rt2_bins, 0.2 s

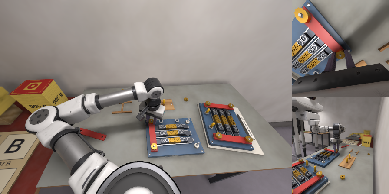R 559 -88 57, 0 0 -100, 54 84 0, 26. Base. Camera 250 -12 553, 70 -11 -71, -15 -99 0

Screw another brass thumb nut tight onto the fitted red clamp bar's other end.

0 128 128 128 128 126 45 171 128 128 128
